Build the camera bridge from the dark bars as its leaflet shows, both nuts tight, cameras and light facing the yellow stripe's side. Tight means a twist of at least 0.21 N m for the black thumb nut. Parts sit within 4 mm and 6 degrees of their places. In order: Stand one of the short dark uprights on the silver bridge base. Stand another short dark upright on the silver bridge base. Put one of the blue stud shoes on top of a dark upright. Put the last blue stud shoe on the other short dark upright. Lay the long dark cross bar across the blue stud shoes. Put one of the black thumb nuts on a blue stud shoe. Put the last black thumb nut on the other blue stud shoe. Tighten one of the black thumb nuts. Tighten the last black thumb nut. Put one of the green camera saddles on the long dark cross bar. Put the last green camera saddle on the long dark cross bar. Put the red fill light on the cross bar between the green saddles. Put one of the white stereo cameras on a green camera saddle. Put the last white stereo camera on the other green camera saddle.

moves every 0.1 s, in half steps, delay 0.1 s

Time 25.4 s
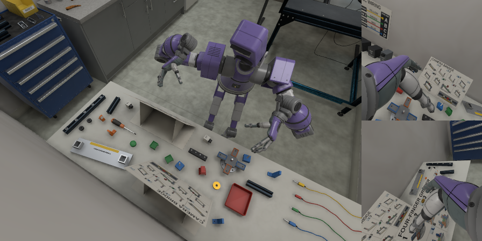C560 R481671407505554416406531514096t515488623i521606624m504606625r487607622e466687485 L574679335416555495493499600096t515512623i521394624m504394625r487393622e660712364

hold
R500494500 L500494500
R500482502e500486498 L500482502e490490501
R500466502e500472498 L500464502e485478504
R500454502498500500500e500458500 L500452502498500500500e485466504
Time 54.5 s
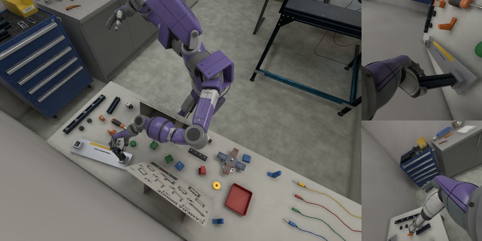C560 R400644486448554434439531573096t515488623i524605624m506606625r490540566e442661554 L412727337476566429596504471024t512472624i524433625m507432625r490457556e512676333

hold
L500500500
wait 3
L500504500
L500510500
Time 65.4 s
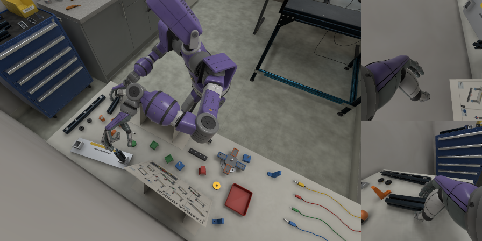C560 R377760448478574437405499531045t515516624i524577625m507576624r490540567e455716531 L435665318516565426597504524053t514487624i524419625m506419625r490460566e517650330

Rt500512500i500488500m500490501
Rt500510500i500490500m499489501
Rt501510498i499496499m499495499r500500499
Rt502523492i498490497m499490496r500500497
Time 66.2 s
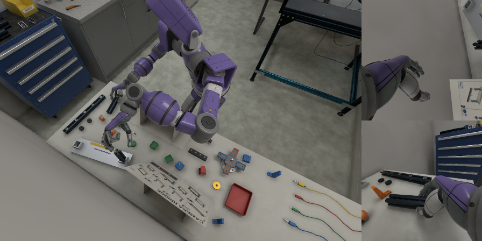C560 R378760448479574437405500531024t515530624i523568625m506568625r490540562e455716531 L435665318516565426597504524053t514487624i524419625m506419625r490460566e517650330

R500466500t504529489i498481494m499484494r500500497
R500460500t503522493i499486496m500489496r500500497
R500460500t502521493i499487496
R500470500r500501497
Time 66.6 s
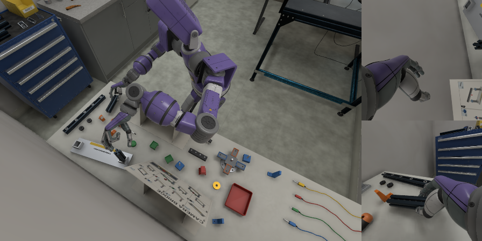C560 R378753448479574437405500531024t515528624i523567625m506568625r490540559e454714533 L435665318516565426597504524053t514487624i524419625m506419625r490460566e517650330

R500480500t503523492
Rt503524492
Ri499487496r500501499
Rt503525491i498486496r500502499
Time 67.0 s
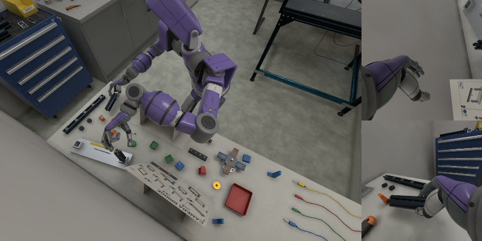C560 R378750448479575437405500531024t515528624i523567625m507568625r490541557e453713534 L435665318516565426597504524053t514487624i524419625m506419625r490460566e517650330

hold
R498498500
R494492501504496499500
R489484507510492498500
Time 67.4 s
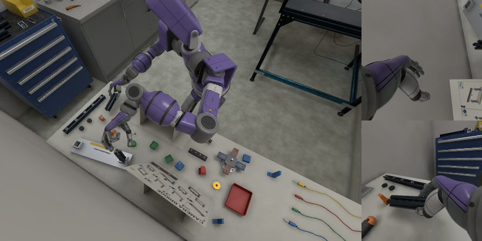C560 R378749448479575437405500531024t515528624i523567625m507568625r490543556e452712534 L435665318516565426597504524053t514487624i524419625m506419625r490460566e517650330

R483472513519486495500
R475460517529480493500
R465448524537474492500
R461444526544470493500
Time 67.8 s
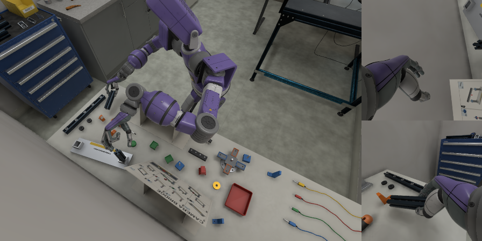C560 R372741452491587452401499517024t515528624i523567625m506568625r490543556e441701536 L435665318516565426597504524053t514487624i524419625m506419625r490460566e517650330

R459444527546470494500
R461450526545470497500
R459452527546468501500
R461456525547468505500
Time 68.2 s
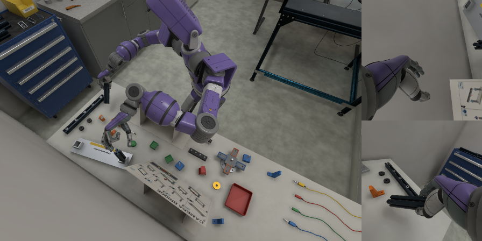C560 R365732458501598479400500496024t515528624i523567625m507568625r490543556e430691532 L435665318516565426597504524053t514487624i524419625m506419625r490460566e517650330

R463462524547468506500
R465468525546468509500
R465472525545468513500t502524492i499486496
R465476525545468515500
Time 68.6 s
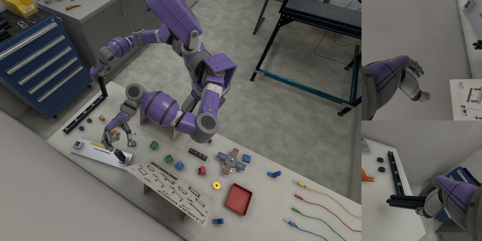C560 R356724466494598518405500469024t515528624i523567625m507568625r490543556e424686527 L435665318516565426597504524053t514487624i524419625m506419625r490460566e517650330

R466482527544470518500
R468484527542470520500
R468488529541468523500
R468494529539470525500
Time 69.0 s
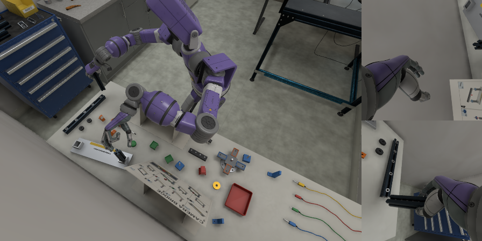C560 R349720472476588542413500451024t514528624i523567625m507568625r490543556e423684527 L435665318516565426597504524053t514487624i524419625m506419625r490460566e517650330

R472498526533472525500
R476500521526476520500e507488519
R486500516519484516500
R490500511511490510500
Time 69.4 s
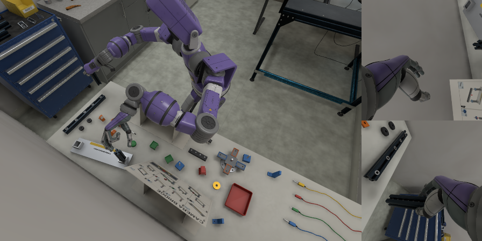C560 R342719478454570554424500435024t514528624i523567625m507568625r490543556e424682530 L435665318516565426597504524053t514487624i524419625m506419625r490460566e517650330

hold
R498500500502498501500
hold
hold
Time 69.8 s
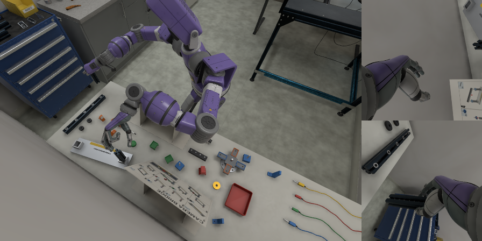C560 R341719479450567555426500432024t514528624i523567625m507568625r490543556e425682531 L435665318516565426597504524053t514487624i524419625m506419625r490460566e517650330

R502500500 B500500501
B501500508
B503501520
B506502534
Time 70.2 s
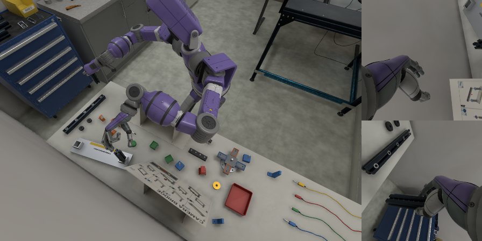C560 R340719474448567553428500430024t514528624i523567625m507568625r490543556e422682528 L439665316518565426596504527053t514487624i524419625m506419625r490460566e520650329

B508503547
Rt502523492m499490497 B510503558
B511503567
B511503572
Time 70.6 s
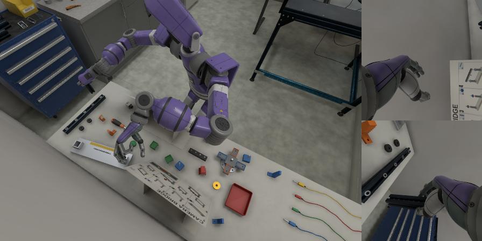C560 R337719439440567544441500419024t514528624i523567625m506568625r490543556e409682507 L460665300530565431590504543053t514487624i524419625m506419625r490460566e539650328

B511504572
B511504572
B511504568
B510503559
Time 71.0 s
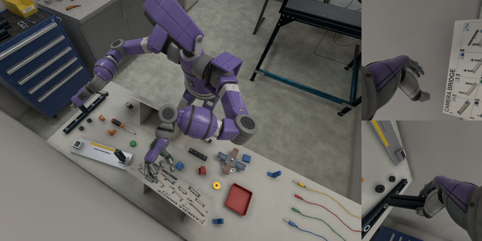C560 R341719396432567530459500409024t514528624i523567625m506568625r490543556e397682477 L491665286544565439579504561053t514487624i524419625m506419625r490460566e562650330

B508502549
B506501536
B503501522
hold
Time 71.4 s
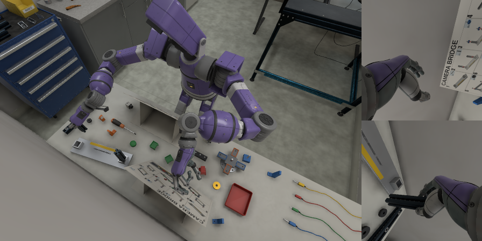C560 R347719374429567523470500405024t514528624i523567625m506568625r490543556e393682460 L508665282551565444572504569053t514487624i524419625m506419625r490460566e574650333

hold
hold
hold
hold
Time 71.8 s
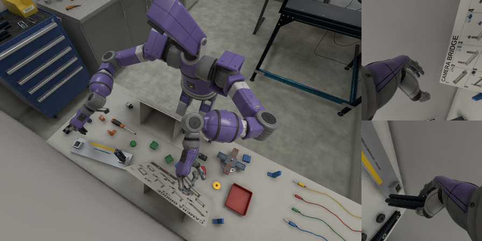C560 R347719374429567522470500404024t514528624i523567625m506568625r490543556e393682460 L509665282551565444571504570053t514487624i524419625m506419625r490460566e574650333

hold
hold
hold
R496500493
R489500482
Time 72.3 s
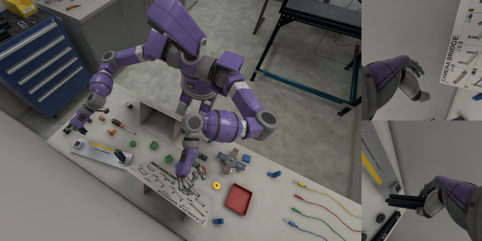C560 R347719373429567522471500404024t514528624i523567625m506568625r490543556e393682460 L509665282551565444571504570053t514487624i524419625m506419625r490460566e574650333

R481502466
R473504453
R470508448
R471510452
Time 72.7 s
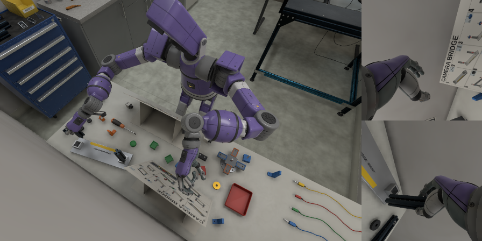C560 R341720364429567522470501404024t514528624i523567625m506568625r490543556e394685450 L509665282551565444571504570053t514487624i524419625m506419625r490460566e574650333

R478508462
R488506476
hold
R500500498
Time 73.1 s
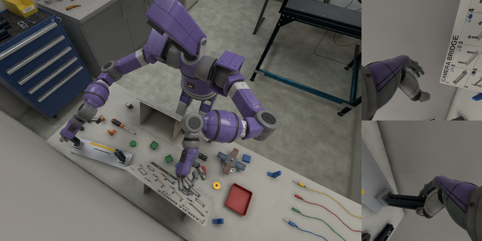C560 R338722358429567522470501404024t514528624i523567625m506568625r490543556e396686443 L509665282551565444571504570053t514487624i524419625m506419625r490460566e574650333

hold
R500500500
hold
R500500500498502500500
R500502500496502501500
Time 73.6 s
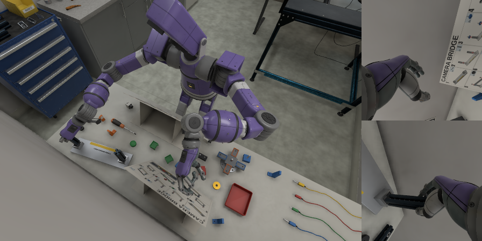C560 R338722358429567522470500405024t514528624i523567625m506568625r490543556e396686443 L509665282551565444571504570053t514487624i524419625m506419625r490460566e575650333

R500506500496500501500
R498508500494500501500
R498510500494500501500
R500510500496500501500
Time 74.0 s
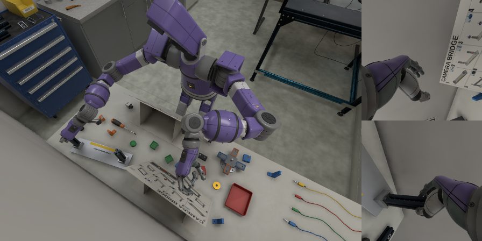C560 R338724358428567520470496405024t514528624i523567625m506568625r490543556e396688444 L509665282551565444571504570053t514487624i524419625m506419625r490460566e575650333

R500510502498500500500
R500510500
R500508500
R500506500
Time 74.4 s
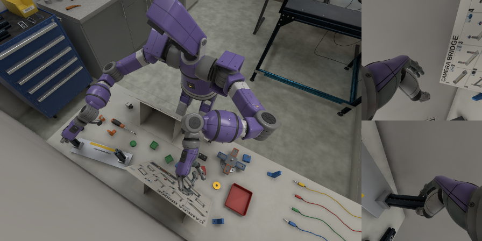C560 R338726358428567519470495405024t514528624i523567625m506568625r490543556e396689445 L509665282551565444571504570053t514487624i524419625m506419625r490460566e575650333

hold
hold
hold
R502504500
R502510500
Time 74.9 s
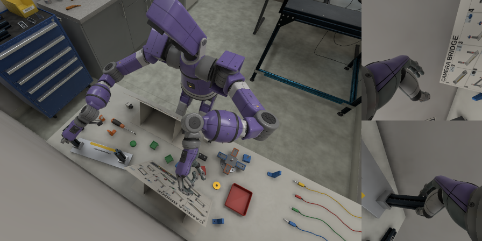C560 R338726358428567519470495405024t514528624i523567625m506568625r490543556e397689445 L509665282551565444571504570053t514487624i524419625m506419625r490460566e575650333

R500518500
R500522500
R500522500
R500518500
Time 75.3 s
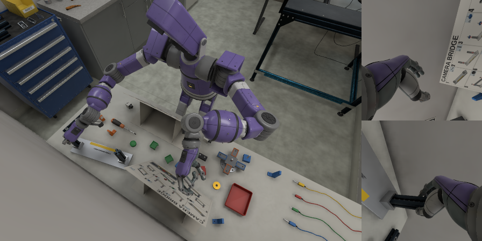C560 R338731358428567519470495405024t514528624i523567625m506568625r490543556e397691444 L509665282551565444571504570053t514487624i524419625m506419625r490460566e575650333

R500512500
R500506500
hold
hold
R500500500
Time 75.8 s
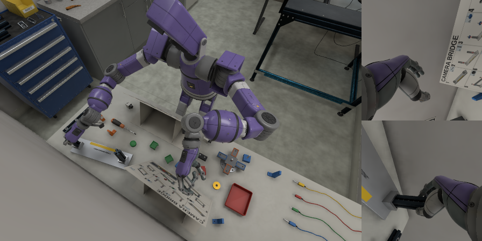C560 R338732358428567519470495405024t514528624i523567625m506568625r490543556e398691444 L509665282551565444571504570053t514487624i524419625m506419625r490460566e575650333

Rt502517495i499489497m500492498
Rt501506498i500496499m500497499
Rt500499500i500501500m500501500
Rt500499500
Rt500499500i500502500m500502500
Rt500498500i500502500m500502500
Rt500494500i500506500m500506500r500499502
R500498500t501494500r500499505
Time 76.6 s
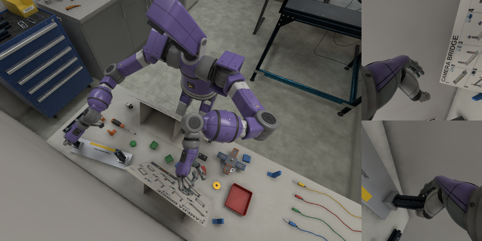C560 R338732358428567519470495405031t514525624i523570625m506571625r490543556e398691444 L509665282551565444571504570053t514487624i524419625m506419625r490460566e575650333

Ri500503500m500502500r500497506
Rr500498506
Rr500499505
hold
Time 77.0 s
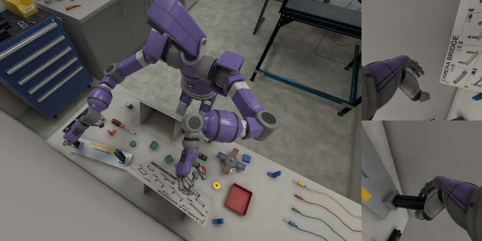C560 R338732358428567519470495405040t514519624i523574625m506574625r490540563e398691444 L509665282551565444571504570053t514487624i524419625m506419625r490460566e575650333

Rr500500502
hold
Rr500500501
Rt501497500i500503500m500503500 Lt501502500i500498500m500498500
R504494499 L498506507503500503500t501505500i500496500m500496500
R508486498 L496514516508500508500i500496500m500496500
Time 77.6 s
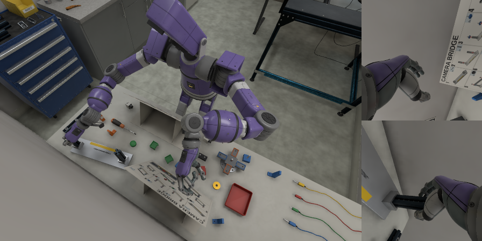C560 R338731358428567519470495405045t515517624i524577625m506577625r490540566e398691444 L509666283550567445571504570059t515490625i524416625m506416625r490460566e575650333

R514472497m500501500 L493528529519500516500t500503500
R520460497498500499500t500498500i500502500m500503500e491482504 L490542540525498525500
R528440497495500495500t500496500i500504500m500504500 L488560551530498529500
R534422495494500493500 L488574557535500532500
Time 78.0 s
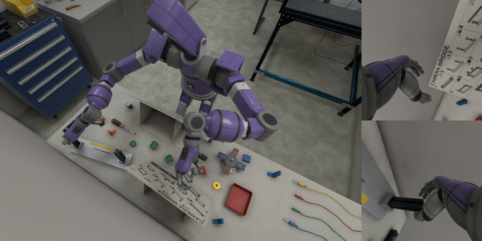C560 R342723357429568518470493405049t515515624i524579625m506579625r490540566e396688446 L507675291539582458570503571062t515492625i524415625m506414625r490460566e578654334

R538406496491500488500m500502500 L486584557536500534500
R541396500488500485500 L487588553533498533500
R544390501483500482500 L486592551531498531500e540534519
R548392500482498480500 L488594549530500527500e540530521
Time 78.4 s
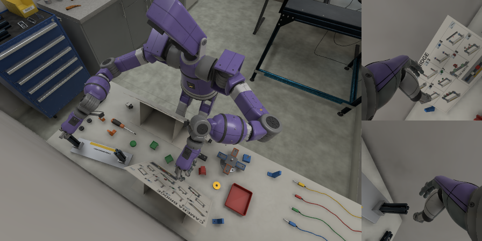C560 R352702357436576510469487406053t515513624i524581625m506581625r490540566e393681448 L503695304517596480569503572062t515492625i524415625m506414625r490460566e585662337

R552392501482498478500 L491598546527500526500
R554396501479498476500e491464498 L490598542525500527500
R562400501477498473500e493468496 L490600540525500527500
R568406501474498472500e496474493 L492602539525498525500
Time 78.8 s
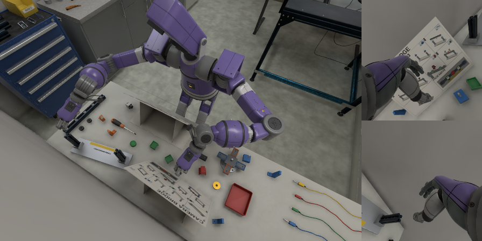C560 R367677356453588494468477408053t515513624i524581625m506581625r490540566e391674448 L499719315496600502569501573063t515492625i524415625m506414625r490460566e593669342

R566424502476498471500 L492600535522498521500
R560440501478500472500 L492598533520500522500
R545462499484500479500 L493592531520500520500
R529478499488498486500 L494576526517500516500
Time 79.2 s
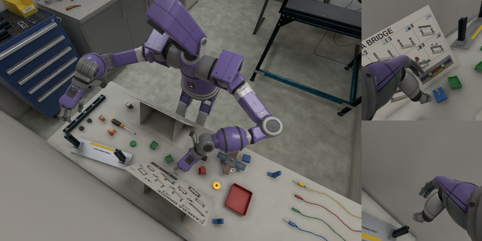C560 R379665356468593481464469412053t515513624i524581625m506581625r490540566e391672446 L497739323481597518568500573063t515492625i524415625m506414625r490460566e596677346

R515492500 L496552517509500510500
L497532511505500505500
R500500500500500498500 L499516504503500503500
hold
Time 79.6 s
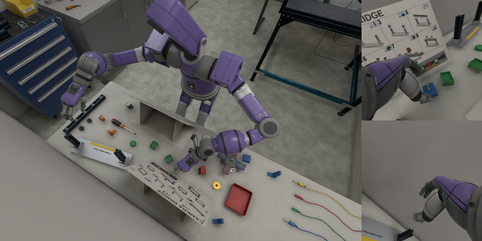C560 R380665356471593479464469412053t515513624i524581625m506581625r490540566e391672447 L497746325477595521568500573063t515492625i524415625m506414625r490460566e596680347

hold
hold
L498506500t500497500i500503500m500503500
L496514501t500493500i500504500
L497526503t500498500i500502500m500502500
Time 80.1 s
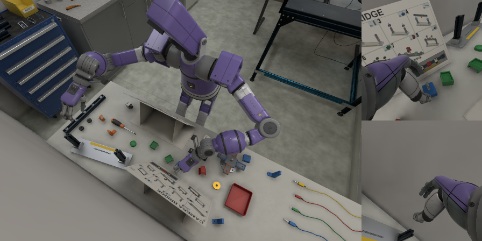C560 R380665356471593479464469412053t515513624i524581625m506581625r490540566e391672447 L496746325477595521568500573060t515491625i524416625m506416625r490460566e595681347

L495538505t500493500i500504500m500504500
L495546505t500502500i500499500m500500501
L493544506t500502500i500499500m500499500
L497538503e489516499
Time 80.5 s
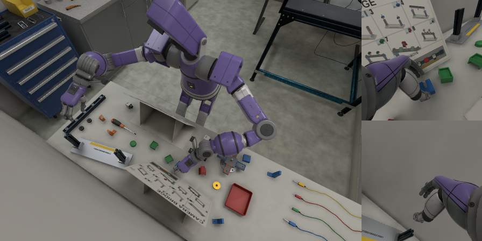C560 R380665356471593479464469412053t515513624i524581625m506581625r490540566e391672447 L495756326477595521568500573055t515488625i524418625m506418626r490460566e593686348

L499528502e491510498
L499518502
L498510500
L500506500
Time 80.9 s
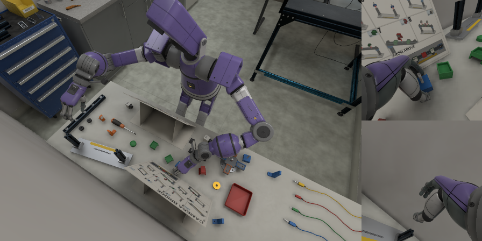C560 R380665356471593479464469412053t515513624i524581625m506581625r490540566e391672447 L495760327477595521568500573057t515489625i524417625m506417625r490460566e591688348

hold
L500502500
Lt500497500i500503500m500502501
Lt500492500i500509500m500508501
Lt500488500i500512501m500512501
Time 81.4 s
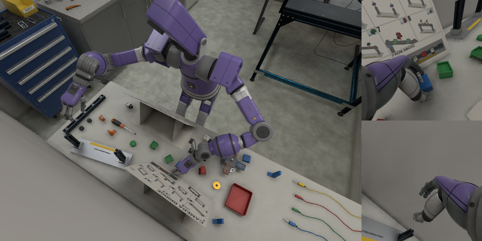C560 R380665356471593479464469412053t515513624i524581625m506581625r490540566e391672447 L495760326477595521568501573051t515486625i524421625m506419625r490460566e591688348

Lt500494500i500506500m500508500
Lt500489498i500505499m500505498r500500499
Lt502474493i499512497m499510496r500500497
Lt504461485i498520494m499518493
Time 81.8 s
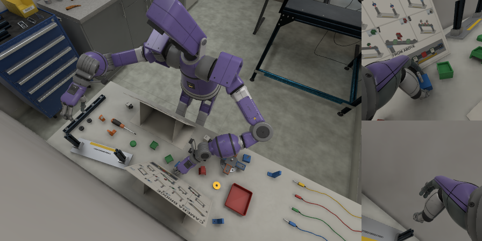C560 R380665356471593479464469412053t515513624i524581625m506581625r490540566e391672447 L495760327477595521568500573037t515479624i524427625m507426625r490460565e591688348

Lt503469489i498517495m499515495r500500497
Lt503471490i498517496m499514496r500500497
L500496500t503477493i498514497m499511497
L500488500t503479494i499513497r500500497
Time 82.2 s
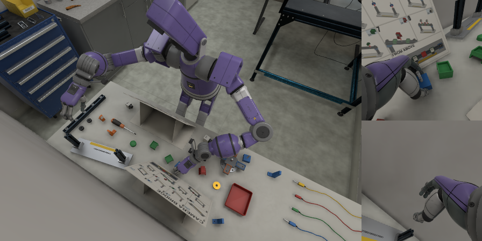C560 R380665356471593479464469412053t515513624i524581625m506581625r490540566e391672447 L495760327477595521568500573035t515477624i524427625m506427624r490460561e592688348

L500476500t502481495i499512498m500509498
L500466500t502482496i499511498m500508498r500499497
L500460500t501483496
L500462500t501484496i499510498m500507498r500499498
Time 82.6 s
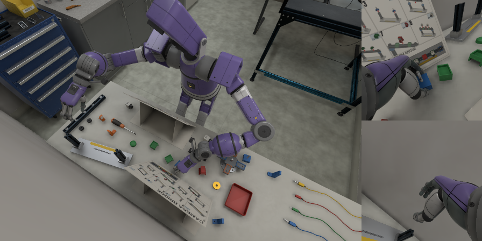C560 R380665356471593479464469412053t515513624i524581625m506581625r490540566e391672447 L495755327477595521568500573036t515478624i524427625m506427625r490459558e593685347

L500472500r500499499
L500482500r500499499
Lt502482496m500508498r500499499
hold
